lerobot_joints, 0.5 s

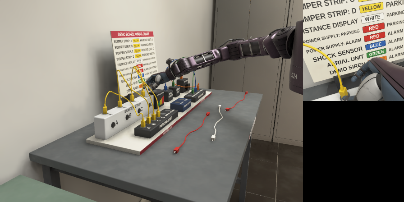R joints 55 78 -70 89 29 -29 127, 575 -454 140, 67 37 -64, 49 -87 1, 19, tips 13 18 104, 13 62 105, 6 36 59, -8 34 51, -19 33 47. Torso joints 671. Base. Camera 635 744 396, -6 -96 -26, -100 7 -1
{"j1.pos": 54.5, "j2.pos": 77.8, "j3.pos": -70.3, "j4.pos": 89.5, "j5.pos": 29.2, "j6.pos": -28.7, "j7.pos": 127.2, "grip.pos": 23, "thumb_x.pos": 12.7, "thumb_y.pos": 17.5, "thumb_z.pos": 104.4, "index_x.pos": 12.7, "index_y.pos": 61.9, "index_z.pos": 104.8, "middle_x.pos": 5.7, "middle_y.pos": 35.9, "middle_z.pos": 59.2, "ring_x.pos": -8.4, "ring_y.pos": 34.4, "ring_z.pos": 51.4, "little_x.pos": -18.5, "little_y.pos": 33.1, "little_z.pos": 46.8, "t1.pos": 671.1, "forward.pos": 0.0, "left.pos": 0.0, "turn_left.pos": 0.0}

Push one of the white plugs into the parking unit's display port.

{"j1.pos": 52.0, "j2.pos": 93.7, "j3.pos": -69.3, "j4.pos": 116.3, "j5.pos": 27.4, "j6.pos": -34.1, "j7.pos": 131.6, "grip.pos": 20, "thumb_x.pos": 13.3, "thumb_y.pos": 19.5, "thumb_z.pos": 104.3, "index_x.pos": 12.9, "index_y.pos": 58.8, "index_z.pos": 105.2, "middle_x.pos": 4.7, "middle_y.pos": 36.9, "middle_z.pos": 62.2, "ring_x.pos": -8.4, "ring_y.pos": 34.4, "ring_z.pos": 53.9, "little_x.pos": -17.8, "little_y.pos": 32.0, "little_z.pos": 49.5, "t1.pos": 671.2, "forward.pos": -0.1, "left.pos": -0.2, "turn_left.pos": 0.0}
